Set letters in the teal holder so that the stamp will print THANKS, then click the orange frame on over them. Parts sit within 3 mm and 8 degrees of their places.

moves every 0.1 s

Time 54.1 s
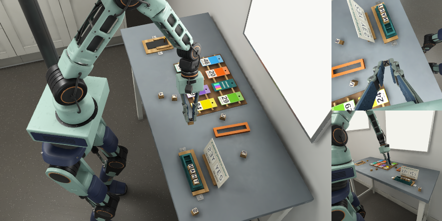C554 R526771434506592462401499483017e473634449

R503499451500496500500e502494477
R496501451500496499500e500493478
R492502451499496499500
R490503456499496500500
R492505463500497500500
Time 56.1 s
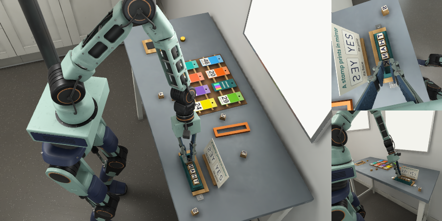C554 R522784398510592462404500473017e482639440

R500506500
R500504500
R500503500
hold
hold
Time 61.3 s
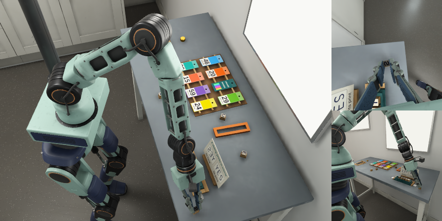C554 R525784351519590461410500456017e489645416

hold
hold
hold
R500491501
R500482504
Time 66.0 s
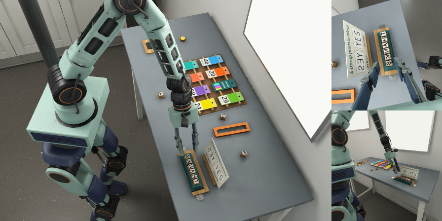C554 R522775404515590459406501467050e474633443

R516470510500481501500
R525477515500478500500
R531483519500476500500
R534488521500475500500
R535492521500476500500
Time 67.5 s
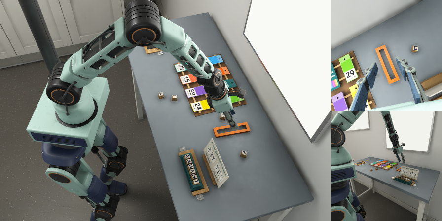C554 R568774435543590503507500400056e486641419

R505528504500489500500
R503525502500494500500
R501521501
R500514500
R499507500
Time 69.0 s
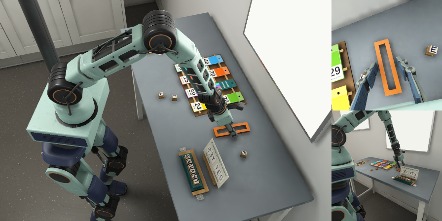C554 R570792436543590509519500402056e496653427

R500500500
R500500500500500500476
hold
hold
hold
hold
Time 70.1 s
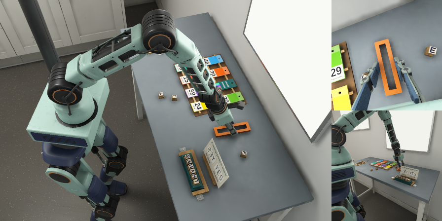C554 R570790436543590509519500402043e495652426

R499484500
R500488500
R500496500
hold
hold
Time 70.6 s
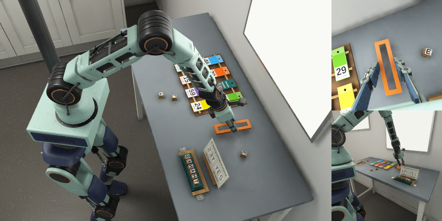C554 R570786436543590509519500402043e493649421

R500491500500502500500
R500482500500504500500e491489491
R498477499500509500500e488485498
R497478496500515500500e487484511
R495478495500520500500
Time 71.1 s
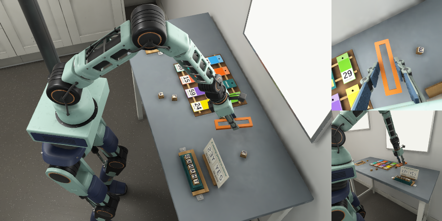C554 R569777435544590503505501400043e488643422

R494477493499523500500
R491477489499524501500
R487479485500525501500
R483482481500525500500
R481485479499525500500
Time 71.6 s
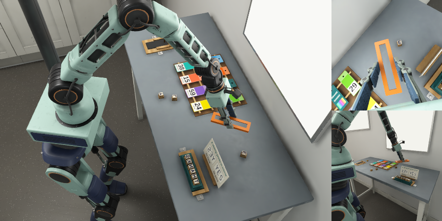C554 R564766430541590485465501406043e479634431

R478488476499525500500
R476491473500526500500
R473494471500525501500
R470497468499525501500
R466500464499525501500e493494496
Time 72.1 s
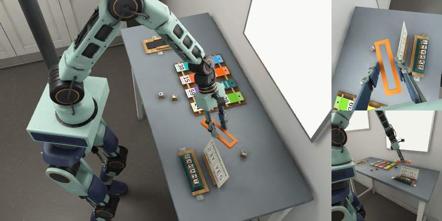C554 R548761414528590466422500437043e473630434

R463503460500524500500
R462508457500522500500
R463514459500518501500
R470522467499513501500
R478528476499508500500
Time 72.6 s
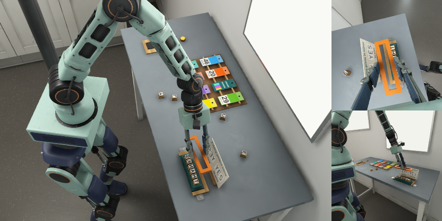C554 R530765394514590459405500468043e473629432

R487530487499504500500
R493528494
R498522498
R500516500
R500508500
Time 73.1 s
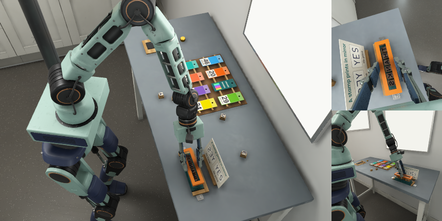C554 R525780389512590458404500473043e482638438

R500502500
hold
hold
R500503500501501498500
R499506499502501495500
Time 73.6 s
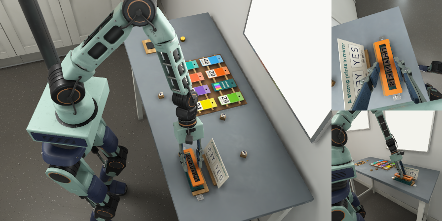C554 R525781389512590458404500473043e483639439

R499507499501501495500
R499506500501501496500
R499505500
R500503500
R501502501
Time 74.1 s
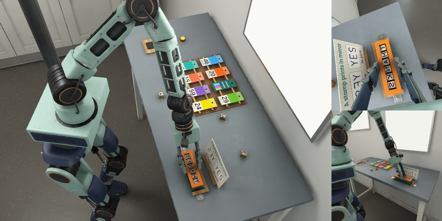C554 R524784389517590460404507475043e484643447

R502501501
R501501500
R500501500
R498501500
R497501500499500500500
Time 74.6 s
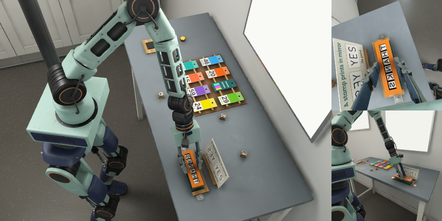C554 R524785389517590460404507475043e485644447

hold
R500502500498500499500
R502502499
R503501499
R502501499500500501500
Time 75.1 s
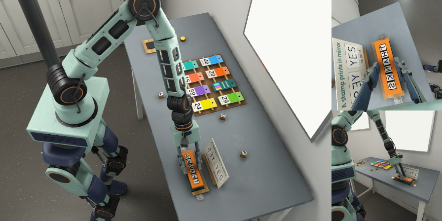C554 R524786389518589457404507474043e485646451

R502502499500500502500
R501503500500500504500
R501502501500500506500e505493468
hold
hold
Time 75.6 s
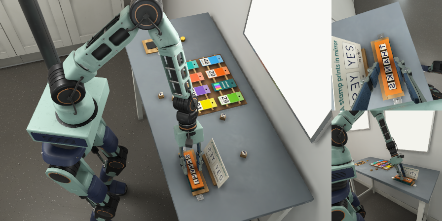C554 R525787389511590457403500474043e487644440

hold
hold
R500504499
R500507500
R500507500
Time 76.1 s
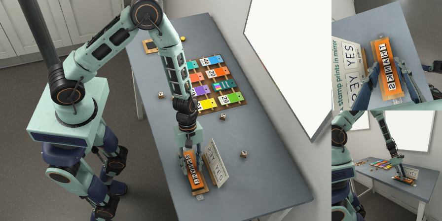C554 R525787389512590458403501474043e487645441

R499510501
R499513501
R499515501
hold
hold
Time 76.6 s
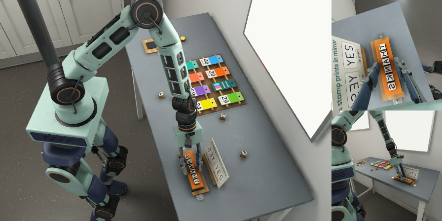C554 R525788389512589456403501474043e488646443

R499510500
R500506500
R500503500
R500500500
R500498500
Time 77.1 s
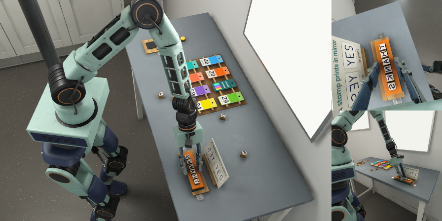C554 R525788389512589457403500474043e487645443

R500496500
hold
hold
hold
R500501500
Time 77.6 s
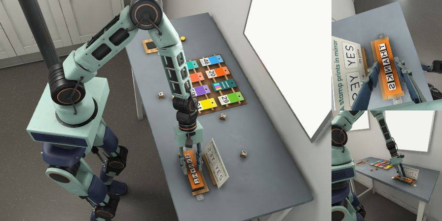C554 R525787389512590458403500474043e487644441

R500502500
R501502500
R500501500500500500521
hold
hold
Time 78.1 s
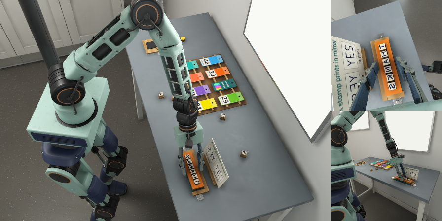C554 R525788389512590458403500474059e487645441

hold
R500499501
R500493501
R499485500
R497477500e484478482
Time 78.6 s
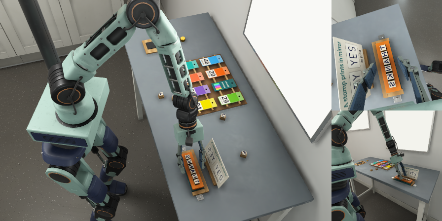C554 R525783389512590458403500474064e485642440

R495471501e478474480
R492465502e472471483
R488463504e467471486
R485465504e466474488
R485470504e468479491
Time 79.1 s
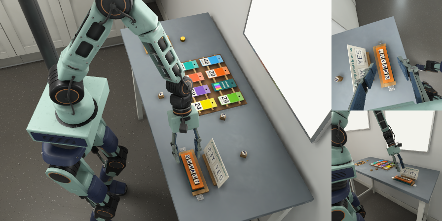C554 R519764391512590458403501474064e469626431

R486476504
R487481504
R489486503
R493491502
R496496501
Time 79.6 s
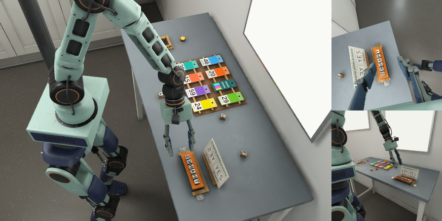C554 R513755393512590458403501474064e456619429

hold
hold
hold
hold
hold
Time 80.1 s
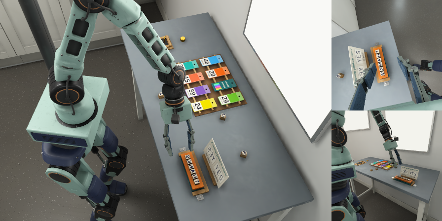C554 R513755393512590458403500474064e456619429

hold
hold
hold
hold
hold
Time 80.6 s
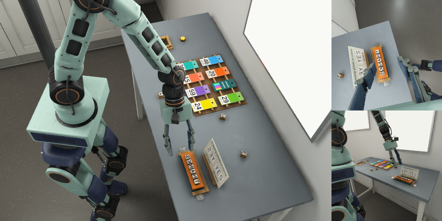C554 R513755393512590458403500474064e456619429

done
